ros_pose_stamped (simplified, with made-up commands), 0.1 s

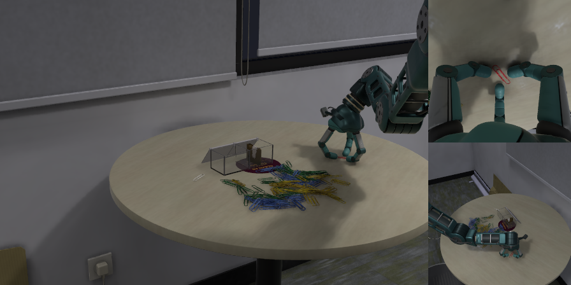R 536 -254 -3, 1 0 -100, -52 -85 -1, 32, tips 0 -25 136, 21 12 136, -21 12 136. Camera -437 793 524, 80 -50 -32, -53 -85 0
pose: {position: {x: 0.5361, y: -0.2540, z: -0.0027}, orientation: {x: -0.962, y: 0.272, z: -0.004, w: 0.002}}
gripper: {position: 0.0317}
thumb: {thumb_x: 0.0000, thumb_y: -0.0246, thumb_z: 0.1360}
index: {index_x: 0.0207, index_y: 0.0120, index_z: 0.1360}
middle: {middle_x: -0.0207, middle_y: 0.0120, middle_z: 0.1358}

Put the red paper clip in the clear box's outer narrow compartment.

pose: {position: {x: 0.5349, y: -0.2536, z: -0.0076}, orientation: {x: -0.962, y: 0.272, z: -0.001, w: 0.002}}
gripper: {position: 0.0264}
thumb: {thumb_x: 0.0000, thumb_y: -0.0196, thumb_z: 0.1370}
index: {index_x: 0.0167, index_y: 0.0100, index_z: 0.1370}
middle: {middle_x: -0.0167, middle_y: 0.0099, middle_z: 0.1368}
